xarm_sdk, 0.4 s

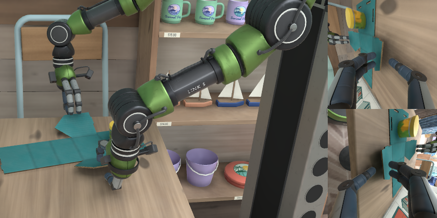R 493 -255 789, 0 75 -66, 0 66 75, 29, tips 0 -24 145, 12 22 146, -12 22 146. L 492 46 789, 0 -75 -66, 0 66 -75, 28, tips 0 23 145, 12 -22 147, -12 -22 146. Base. Camera 802 922 1384, -41 -81 -43, -90 42 8
right.set_servo_cartesian([493.5, -255.1, 789.3, 131.3, 0.1, -179.7])
right.set_gripper_position(192)
right.move_thumb(0.0, -23.6, 145.4)
right.move_index(11.5, 22.1, 146.5)
right.move_middle(-11.5, 22.1, 146.5)
left.set_servo_cartesian([491.6, 46.0, 789.0, -131.0, 0.0, -180.0])
left.set_gripper_position(188)
left.move_thumb(0.0, 22.9, 145.0)
left.move_index(11.5, -22.2, 146.7)
left.move_middle(-11.5, -22.0, 146.4)
base.move(0.0, 0.0, 0.0)

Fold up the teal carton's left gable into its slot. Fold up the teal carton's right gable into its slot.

right.set_servo_cartesian([494.1, -242.8, 790.2, 131.4, -1.4, -176.6])
right.set_gripper_position(125)
right.move_thumb(0.0, -18.5, 145.4)
right.move_index(11.5, 17.1, 146.5)
right.move_middle(-11.5, 17.1, 146.5)
left.set_servo_cartesian([492.2, 33.1, 790.0, -131.2, -1.4, -183.1])
left.set_gripper_position(127)
left.move_thumb(0.0, 18.9, 145.1)
left.move_index(11.5, -17.2, 146.7)
left.move_middle(-11.5, -17.0, 146.4)
base.move(0.1, -0.1, 0.0)
